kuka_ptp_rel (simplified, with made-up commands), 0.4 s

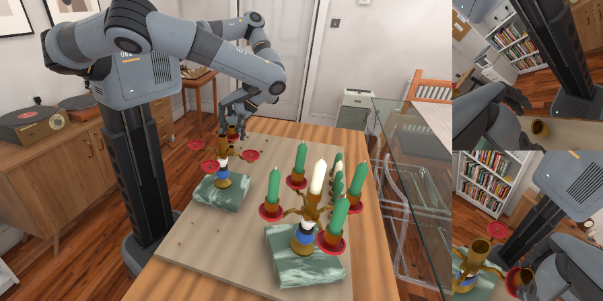R joints 109 17 -110 68 -32 91 41, 410 93 217, 3 -3 -100, -97 -25 -3, 22, tips 14 25 124, 25 65 125, 6 63 124, -13 42 58. L joints 63 93 -99 119 -54 52 72, 317 210 90, 2 0 -100, 50 86 1, 61, tips 17 -8 124, 27 -86 124, 6 -86 124, -13 -40 66. Torso joints 742. Base. Camera 868 -442 567, -57 63 -53, 75 67 -1

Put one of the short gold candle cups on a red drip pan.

R: PTP_REL {A1 -0.89, A2 13.02, A3 -1.91, A4 14.52, A5 9.09, A6 -24.29, A7 31.73}
R: GRIP(7.4)
R: SET_thumb({thumb_x -0.7, thumb_y -3.0, thumb_z 0.8})
R: SET_index({index_x 0.0, index_y 1.5, index_z 0.3})
R: SET_middle({middle_x 0.0, middle_y 1.2, middle_z 0.4})
R: SET_ring({ring_x -0.1, ring_y -0.4, ring_z 1.6})
L: PTP_REL {A1 -0.10, A2 0.14, A3 0.00, A4 -0.10, A5 0.19, A6 0.09, A7 -0.37}
L: GRIP(61.5)
SET_base({forward 0.1, left 0.0, turn_left -0.05})
